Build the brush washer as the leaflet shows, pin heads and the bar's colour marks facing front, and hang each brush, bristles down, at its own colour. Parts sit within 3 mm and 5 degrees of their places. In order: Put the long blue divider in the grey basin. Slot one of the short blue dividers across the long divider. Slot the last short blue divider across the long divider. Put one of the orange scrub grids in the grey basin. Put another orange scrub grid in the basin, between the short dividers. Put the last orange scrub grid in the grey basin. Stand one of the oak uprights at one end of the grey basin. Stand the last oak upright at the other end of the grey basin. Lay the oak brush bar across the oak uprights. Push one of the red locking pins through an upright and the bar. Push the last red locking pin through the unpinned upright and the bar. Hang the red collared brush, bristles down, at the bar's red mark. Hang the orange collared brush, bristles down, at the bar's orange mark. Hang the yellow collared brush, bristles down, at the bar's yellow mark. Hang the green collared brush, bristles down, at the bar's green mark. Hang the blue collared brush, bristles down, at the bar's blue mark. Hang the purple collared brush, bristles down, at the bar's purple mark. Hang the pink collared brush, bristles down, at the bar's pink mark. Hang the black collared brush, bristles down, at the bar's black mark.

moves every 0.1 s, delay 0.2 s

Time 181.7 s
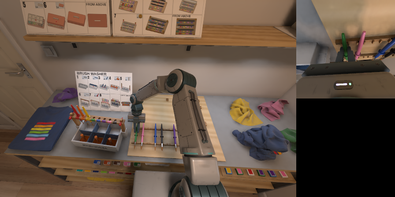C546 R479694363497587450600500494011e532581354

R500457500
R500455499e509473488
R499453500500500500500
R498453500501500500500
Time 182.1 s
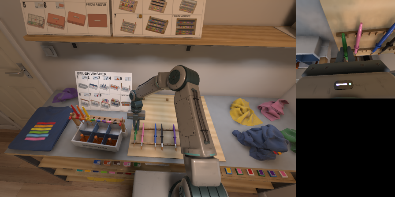C546 R479684363496587451600500494011e533574352

R495454500504500499500
R492455500506500499500
R485455501510500499500
R480455502514500498500
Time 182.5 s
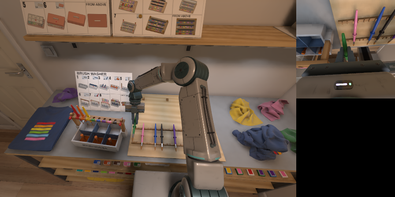C546 R478665363497588453600500494011e535562345

R476459502517501497500e486466468
R474464501519501497500
R474467502519501498500
R473467502519500498500
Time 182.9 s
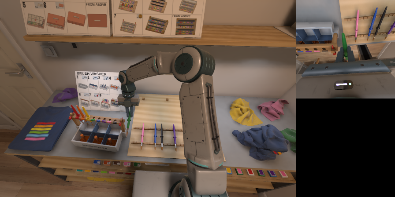C546 R471648363499595469600499493011e531548333

R473469503520501498500
R474471503520501498500
R474473503520501498500
R474475503520500498500
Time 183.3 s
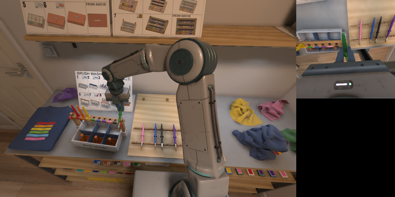C546 R460635364502600496600498492011e524537321

R473478503520500498500
R473481502520501498500
R473483502520501498500
R474486502520501498500
